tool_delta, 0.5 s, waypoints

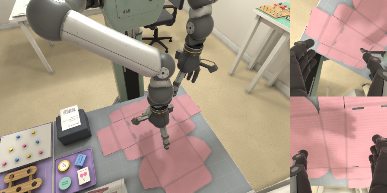R 34 600 325, -1 100 0, -45 0 90, 126, tips 0 -75 145, 23 74 147, 0 74 147, -23 74 147. L 137 478 460, -8 100 -5, -61 -8 -79, 99, tips 0 61 146, 23 -56 147, 0 -56 147, -23 -56 147. Base. Camera 686, -2 77 64, 100 2 0

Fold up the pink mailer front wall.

R500500532500500500500 L467455539492500458472t500486499i500515500m500515500r500515500 B500500500
